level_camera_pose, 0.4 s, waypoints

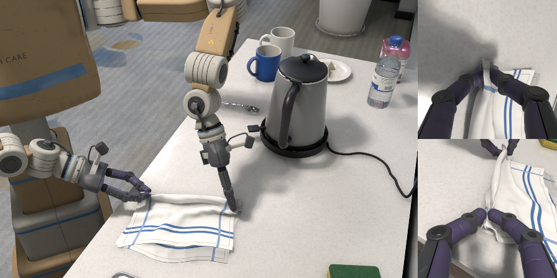R -162 752 683, 90 43 -4, 4 -18 -98, 0, tips 0 -9 147, 0 7 148. L 40 754 651, 27 82 -50, 3 -53 -85, 0, tips 0 9 147, 0 -7 147. Camera 1690, -1 65 76, 100 2 0
R459688421590543496504482402000t500500500i500500500 L510689413527582450503447415000t500500500i500500500

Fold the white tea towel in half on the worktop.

R459687421t500515493i500480490 L510687412526583450503448415000t500485493i500519490
